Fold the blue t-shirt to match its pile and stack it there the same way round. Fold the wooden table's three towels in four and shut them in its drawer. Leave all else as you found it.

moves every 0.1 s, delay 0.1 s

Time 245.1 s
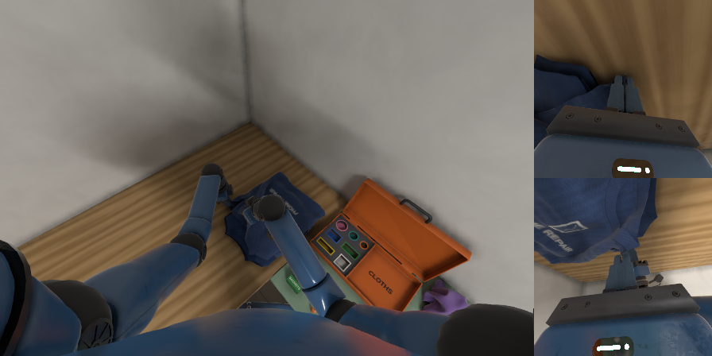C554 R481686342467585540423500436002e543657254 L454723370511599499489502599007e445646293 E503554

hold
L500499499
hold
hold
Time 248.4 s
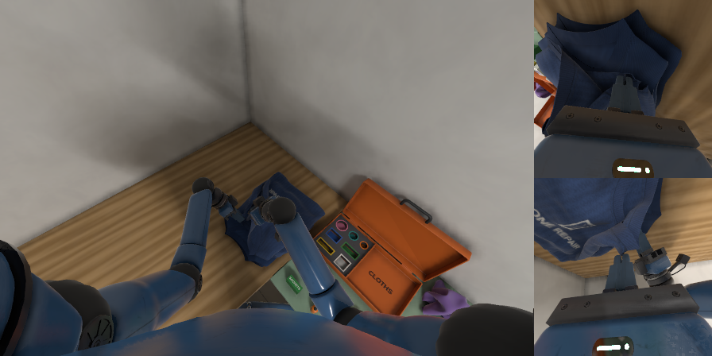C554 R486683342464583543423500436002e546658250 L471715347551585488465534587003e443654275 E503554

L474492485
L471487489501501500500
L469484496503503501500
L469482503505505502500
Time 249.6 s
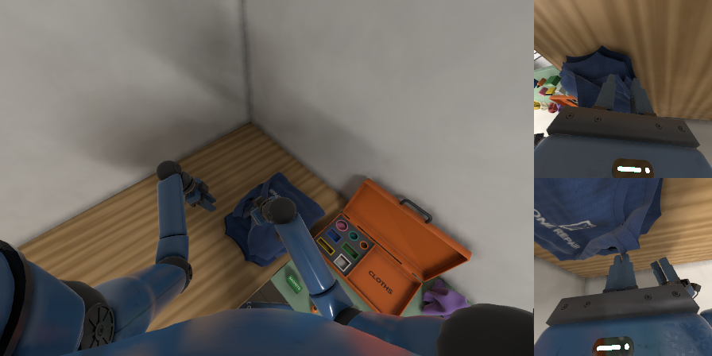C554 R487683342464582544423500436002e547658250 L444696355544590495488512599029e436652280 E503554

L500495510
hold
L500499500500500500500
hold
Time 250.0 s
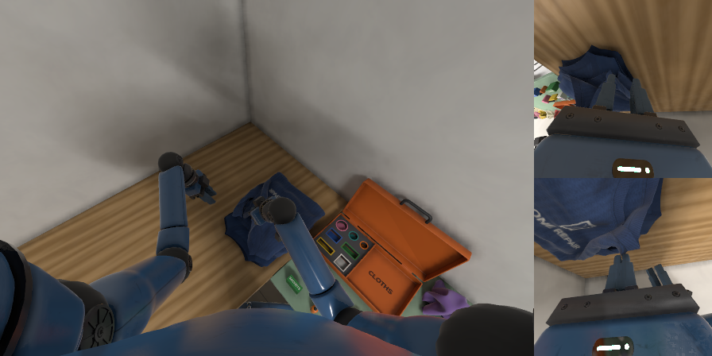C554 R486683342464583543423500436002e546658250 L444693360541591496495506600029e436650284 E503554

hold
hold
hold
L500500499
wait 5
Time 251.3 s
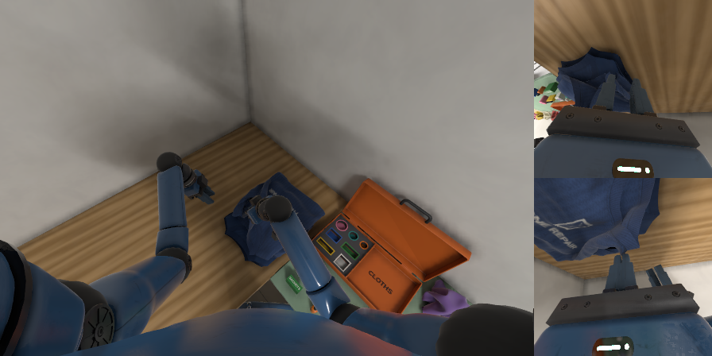C554 R483684342465584542423500436002e545657252 L441693360539592497492506599029e436650284 E503554

R478506506497500497500 L486500501499494504500
R478508507496500497500 L486499501500494504500
R479509507496500497500 L487499501500495504500
R480511507496500497500 L488500501500495503500
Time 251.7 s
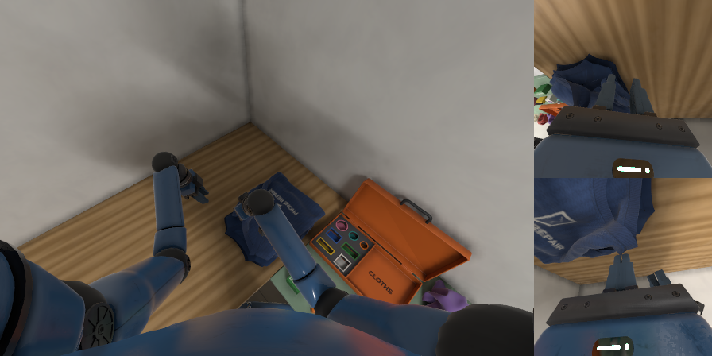C554 R474687346469588537423500436002e538655260 L436693360533594500483506598029e435650284 E503554

R481514507496500497500 L489500501500495503500
R482516508496500497500 L489500500500496503500
R482518508497500497500 L490500501500496503500
R483519508497500497500 L491500501500496503500
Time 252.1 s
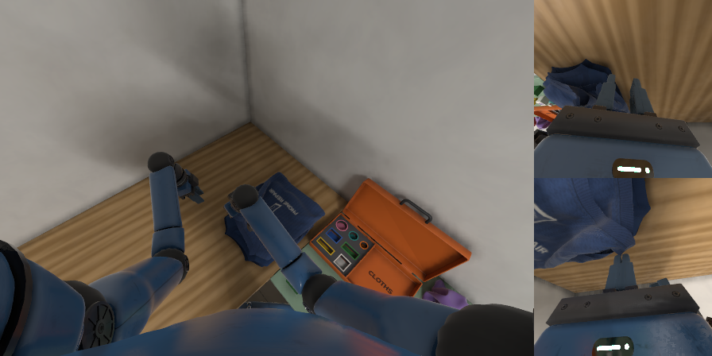C554 R465694349474591532423500436002e531652268 L430693361529596502476505597029e434650284 E503554

R485520507496500497500 L491499501500496503500
R486520506496500497500 L492499500500497502500
R486521506496500497500 L492500500500497502500
R488522505496500497500 L492500501500497502500
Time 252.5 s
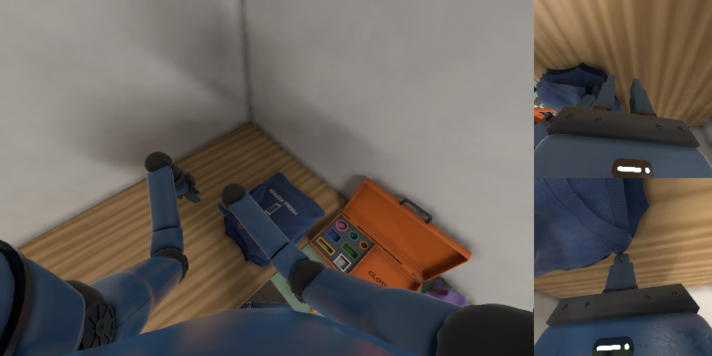C554 R458703352478594526423500436002e524647275 L427693361525597503470504595029e434650283 E503554

R492522503497500498500 L492500501500497502500
R496520502499500499500 L493500500500497502500
R499516501 L495499500500497502500
R500512500 L497499500
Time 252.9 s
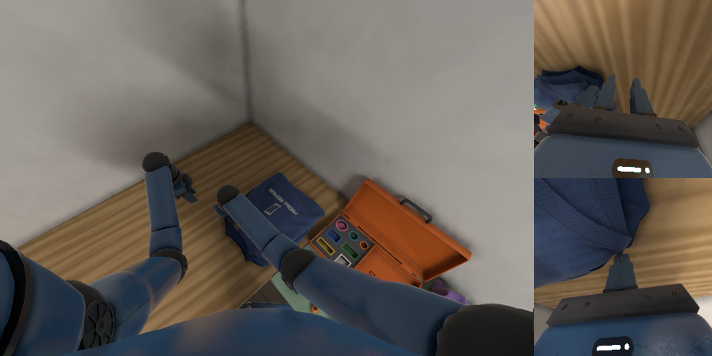C554 R455713354481596523423500436002e518642280 L423693361522597505466503594029e433650283 E503554

R500506500 L498499500
R500502500
R500500500
hold
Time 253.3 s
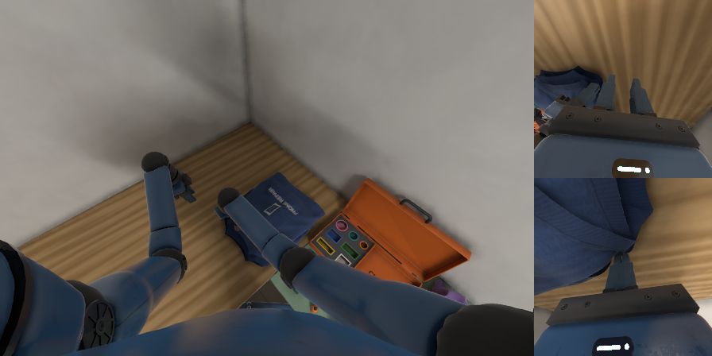C554 R455715354481595523423500436002e517641281 L422693362522598505465503594029e433650284 E503554

hold
hold
R496498496500500500520
R492495492500500500530
R491485491
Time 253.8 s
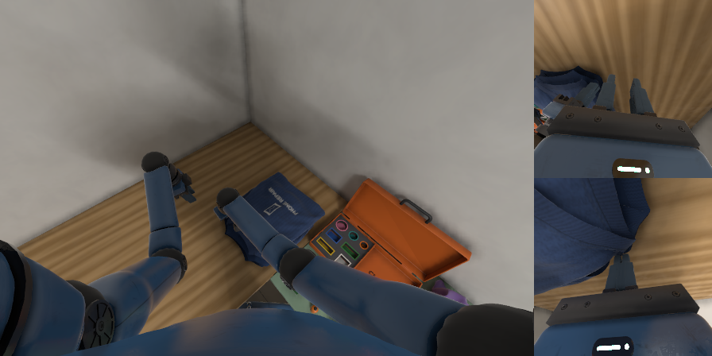C554 R454715353481595523423500436002e517641281 L422693362522598505465503594029e433650284 E503554

R494475490500499500531
R498471489
R502472488
R503474485
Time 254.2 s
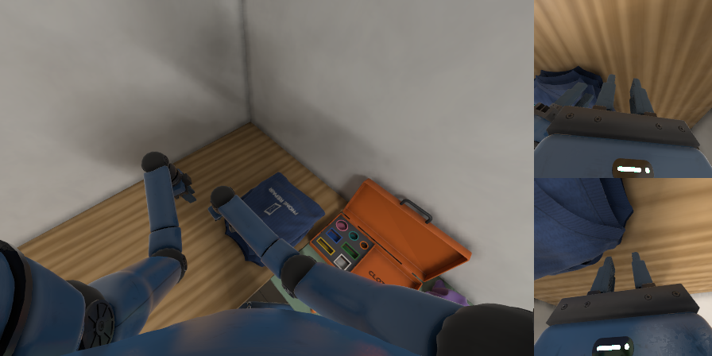C554 R452704348481595523423500436033e518644277 L423693362522597505465503594029e433650284 E503554

R504477482
R505480479501500500500
R506481477501500501500
R507483473501500502500
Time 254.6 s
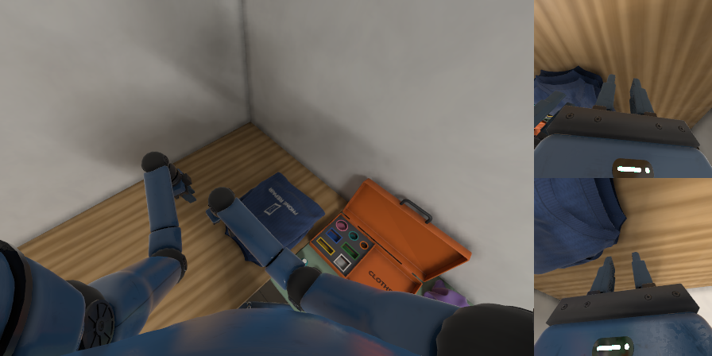C554 R454694340480595524423500436033e522648271 L423693362522598505465503594029e433650284 E503554

R508486471502500502500
R507490476
R506494483
R503498491500500500500
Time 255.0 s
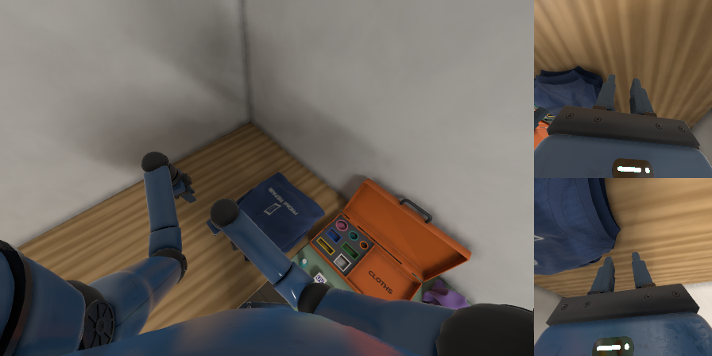C554 R457688329478594526423500436033e527652263 L422693362522598505465503594029e433650284 E503554

hold
hold
hold
hold
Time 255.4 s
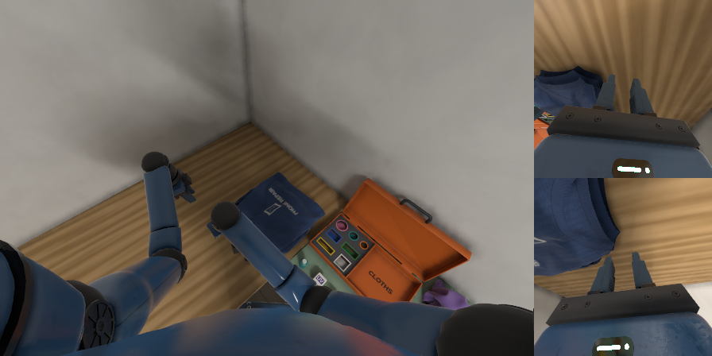C554 R458688327478594526423500436033e529653261 L423693362522598505465503594029e433650284 E503554

R500499500 B498502502
B496506505
B493510508
B490514512
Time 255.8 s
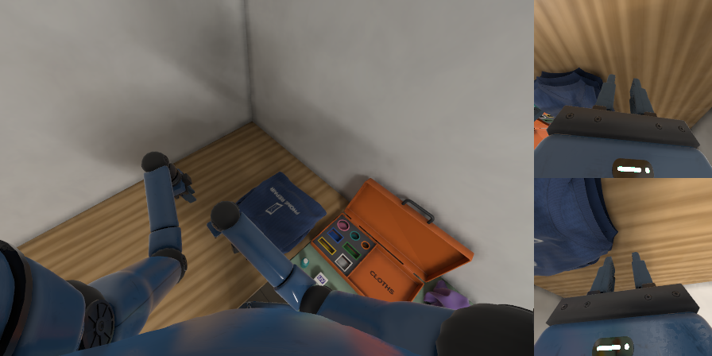C554 R457688327478594526423500436033e528653261 L422693362521598505465503594029e433650284 E503554

B486519516
B483523519
B481525521
B479528524
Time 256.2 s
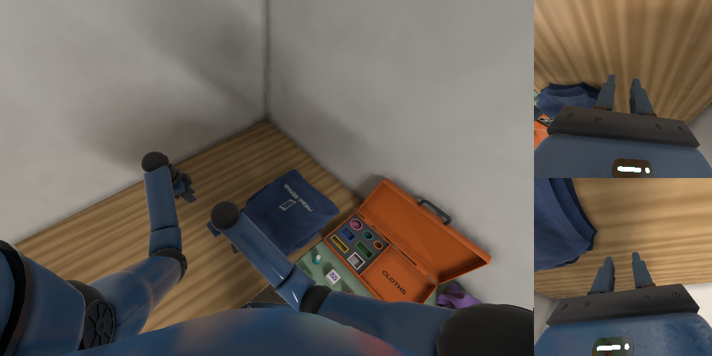C554 R458688327478594526423500436033e530653262 L422693362522598505465503594029e435650285 E503554

B477531527
B475533528
L499500499 B474535530
B473537532
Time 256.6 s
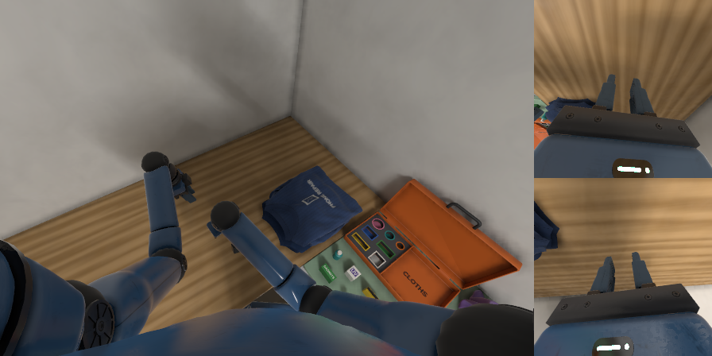C554 R457688327478594526423500436033e531653262 L422693362522598505465503594029e435650285 E503554

B472538533
B470539533
B470539533
B471538533
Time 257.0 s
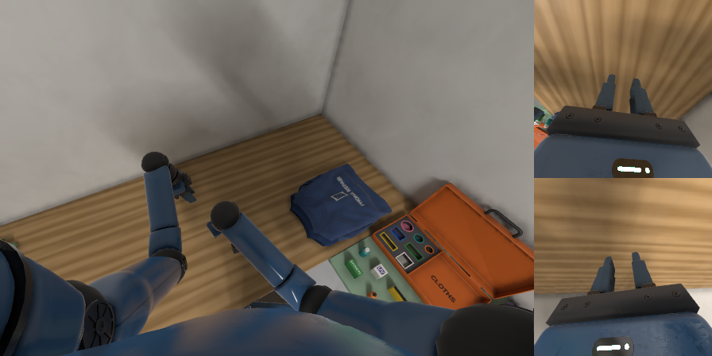C554 R458688327478594526423500436033e532653262 L423693361522598505465503594029e436650285 E503554

B471538533
B471538533
B473536531
B475534530
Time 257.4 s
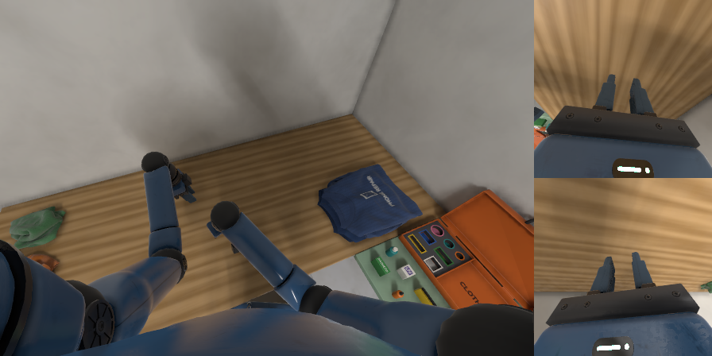C554 R458688327478594526423500436033e531653262 L423693362522597505465503594029e436650286 E503554

B476532527
B478529525
B480526523
B483523520
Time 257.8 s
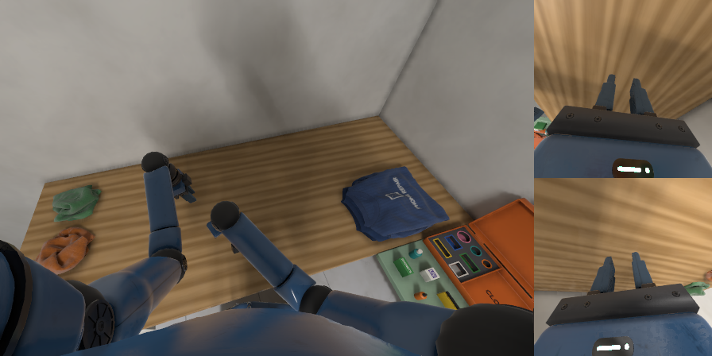C554 R458688328479594526423500436033e531653262 L423693362522597505465503594029e436650285 E503554

B486520517
B489516513
B491512510
B494508507
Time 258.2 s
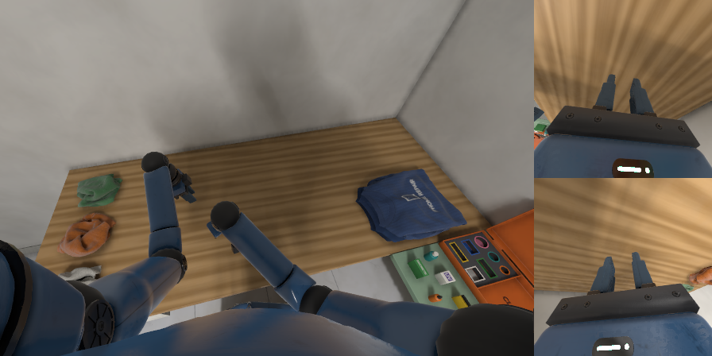C554 R458688328479594526423500436033e530653262 L423693362522597505465503594029e435650285 E503554

hold
B500503502
B500507505
B500514511
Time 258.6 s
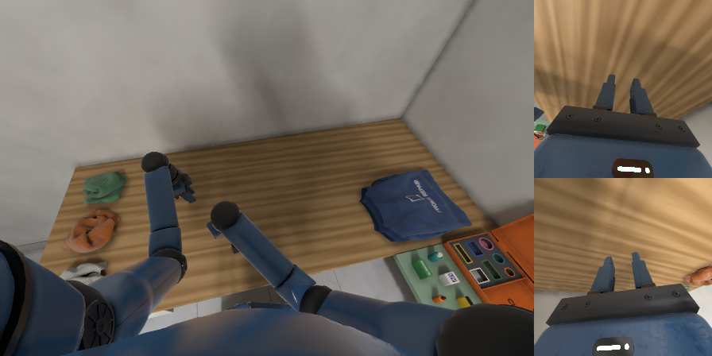C554 R457688328478594526423500436033e529653261 L422693362522598505465503594029e433650284 E503554

B500522516
B500529520
B500534524
B500539528
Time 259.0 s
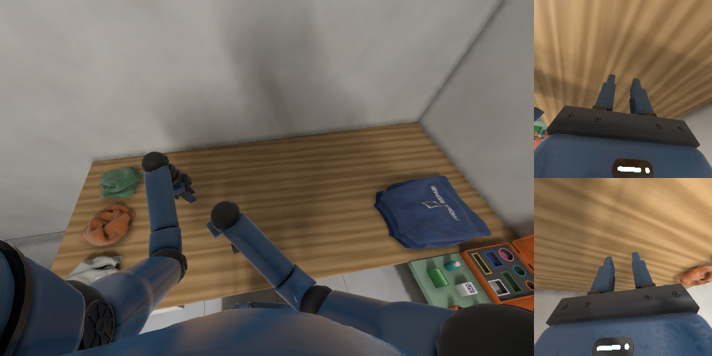C554 R457688327478594526423500436033e530653261 L422693362521598505465503594029e435650284 E503554

B500543531
B500547534
B500550537
B499553539
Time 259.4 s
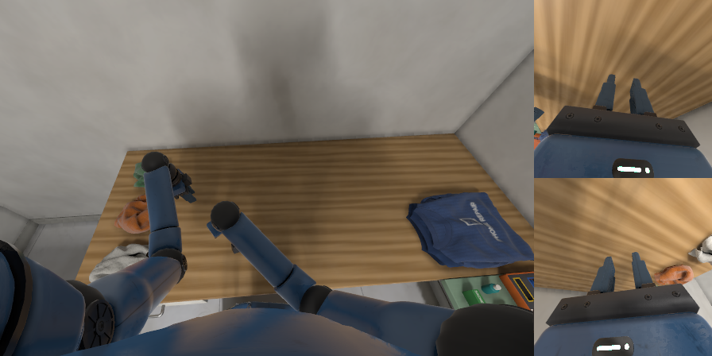C554 R457688327478594526423500436033e531653260 L422693362521598505465503594029e436650284 E503554

B499555540
B499555540
B499555541
B499554540
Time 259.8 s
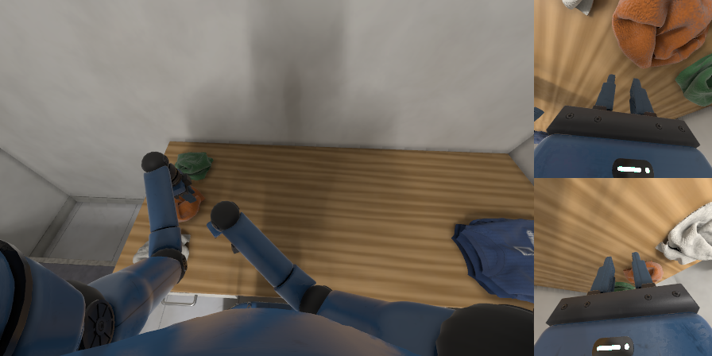C554 R458688327478594526423500436033e533653260 L423693362522597505465503594029e437650284 E503554

B500553538
B500550536
B500546534
B500542531
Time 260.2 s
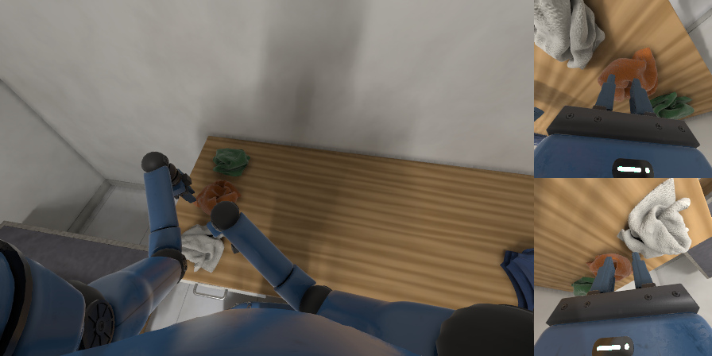C554 R458688327478594526423500436033e532653260 L423693362522597505465503594029e437650284 E503554

B500538528
B500532524
B500526519
B500520514
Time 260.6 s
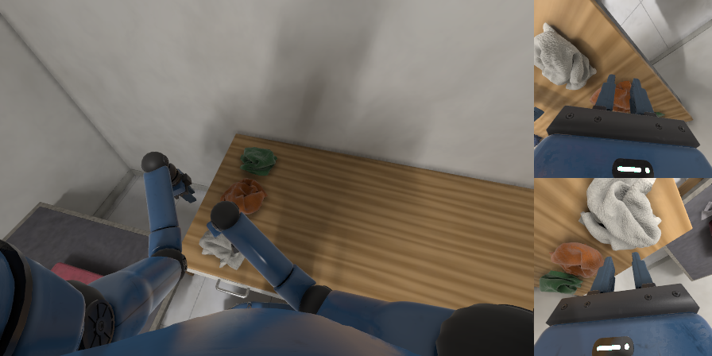C554 R458688327479594526423500436033e531653261 L423693362522597505465503594029e436650284 E503554

B500513510
B500506505
hold
hold
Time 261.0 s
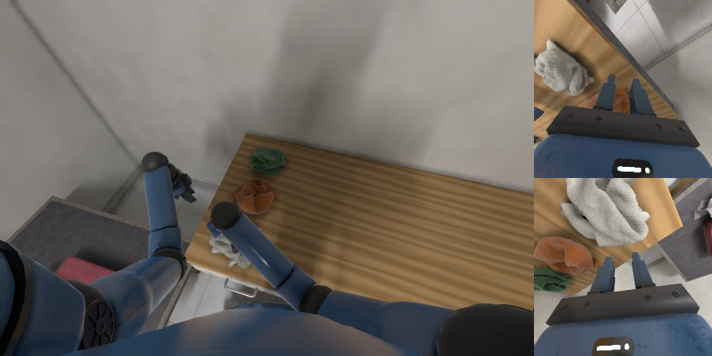C554 R458688327479594526423500436033e530653261 L423693362522597505465503594029e434650284 E503554

hold
hold
hold
hold
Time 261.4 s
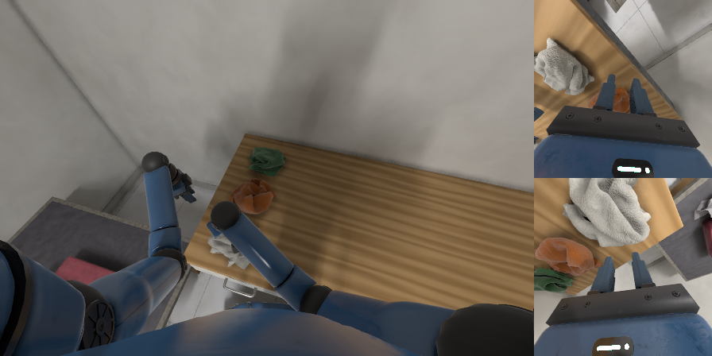C554 R457688327478594526423500436033e528653261 L422693362522598505465503594029e433650284 E503554

hold
hold
hold
R510499498499501500500
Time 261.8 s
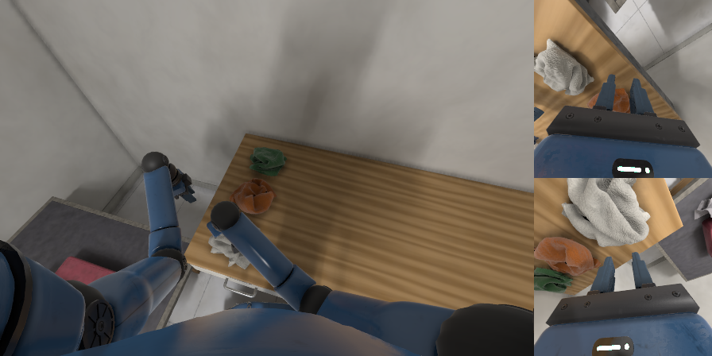C554 R458688327478594526423500436033e529653261 L423693362522598505465503594029e433650284 E503554

R519498497499503500503
R529498496498504501500
R538498495497505501505
R543498494497505500500
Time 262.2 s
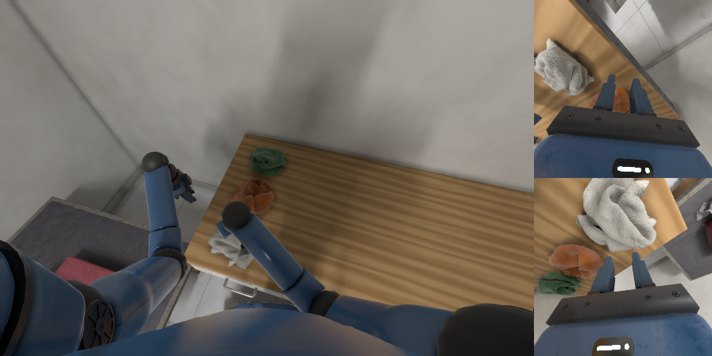C554 R468687326479595525420498439033e534655259 L423693362522597505465503594029e433650284 E503554

R546497493497506500503
R547497493497507500500
R547497493497506500500
R547497493496506500500
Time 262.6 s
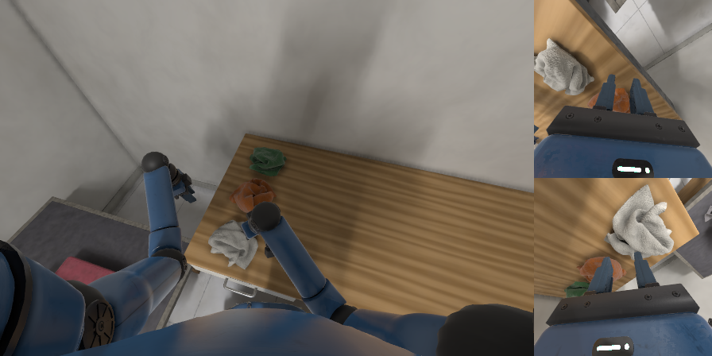C554 R488686323480595522415495447039e544657251 L422693362522598505465503594029e433650284 E503554

R546497493496507500504
R547498494497507500500
R547498493497506500500
R547497493497506499500
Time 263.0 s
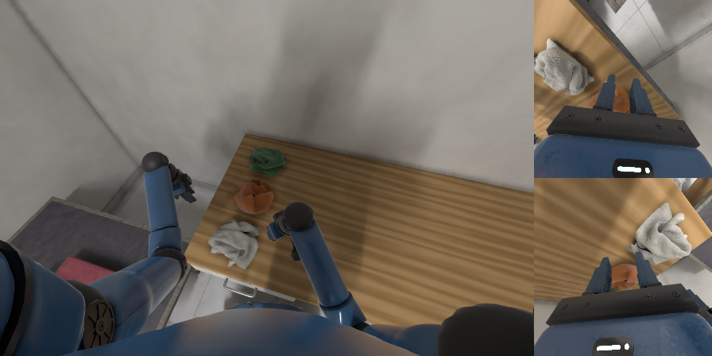C554 R509685320481596519411491456043e551658243 L423693362522597505465503594029e433650284 E503554

R546497493497506499503
R543497494497506499500
R539497495497506499500
R532498496498505499500
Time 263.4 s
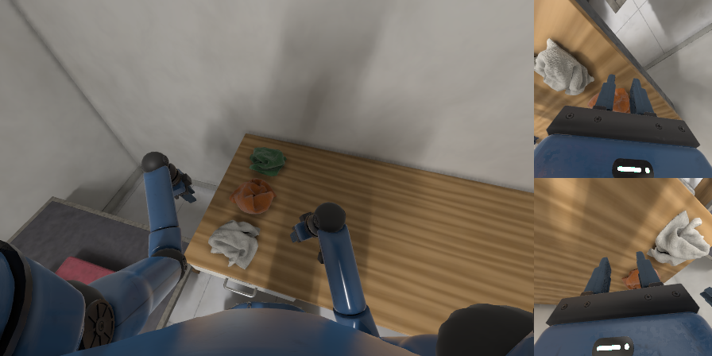C554 R528683317483597516407489465046e553658236 L422693362522598505465503594029e433650284 E503554

R523499497499503500500
R513500499499502500500
R504500500
hold
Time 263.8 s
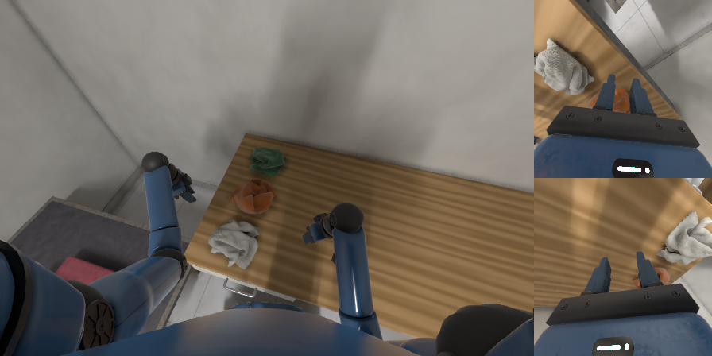C554 R537683316483597515406489469046e552658234 L422693362522598505465503594029e433650284 E503554

hold
hold
hold
R500500502500496499500 L501498496
R499501504500492498500 L502497493500499500500
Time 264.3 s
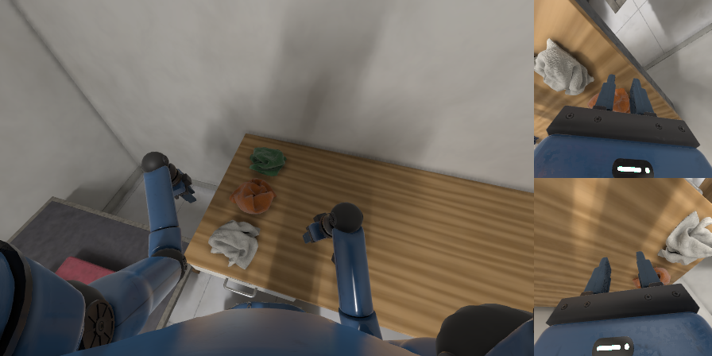C554 R536683316484598515405489469046e552658234 L423693362522598505465503594029e433650284 E503554

R498501505501489498500 L503497489500498501500
R498502506501486498497 L504496486499498501500
R497502508501484498500 L505495484499497501500
R497502509501483497500 L505496483499497500503
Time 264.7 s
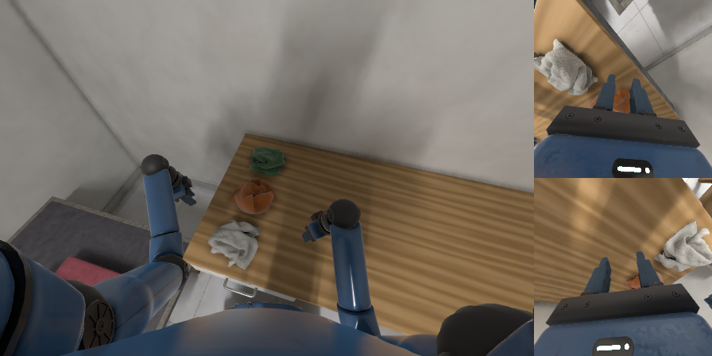C554 R536684318484598513412492454046e552658237 L424692357521598505463503593029e434652280 E503554

R496503509501482497500 L506496483499497500500
R496503508501482498500 L506496483499497501500
R496503508501482498500 L506497484500497501500
R495503508501482497500 L506497484500497501500
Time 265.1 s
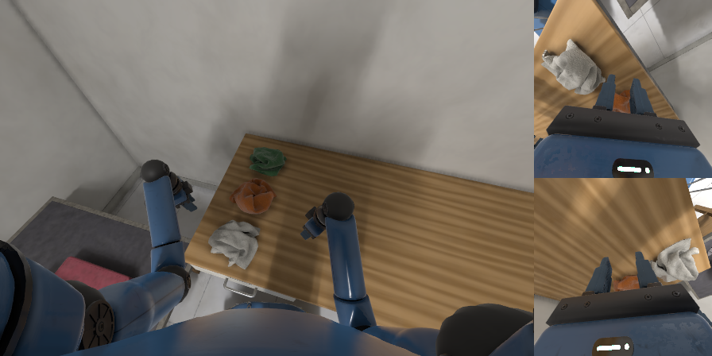C554 R534685322485598510427496432043e552658243 L426690350519598505458504591029e437654273 E503554

R495503508501482498500 L507498484499497501500
R495504508501483498497 L507498484499497501500
R494504508501483498500 L508498484499496500500
R494504508501482498495 L508498484499496500500
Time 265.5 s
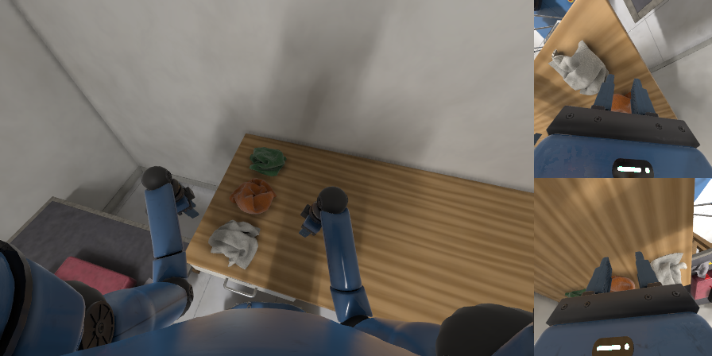C554 R532687326486599508448499415043e551658247 L429689343517598505454503589032e439656266 E503554

R494503507501482498500 L508499485499496501503
R493503507500482498500 L508499486500496501500
R492504506500482499500 L509499485500497501500
R492504506500482499500 L509499486500497501500
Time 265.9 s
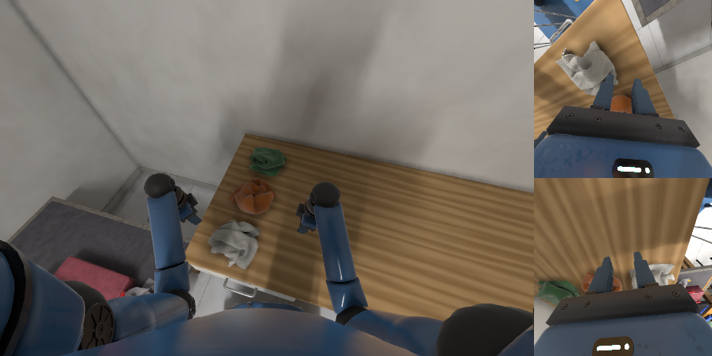C554 R529689329487599504474501404038e550657252 L433688336516599506448503586035e441657260 E503554

R493504505500482499500 L509499486499496501500
R492504505501482499497 L510500486499496500500
R491505505501482499500 L510500487500496500500
R491505504500482499500 L510500487500496501503
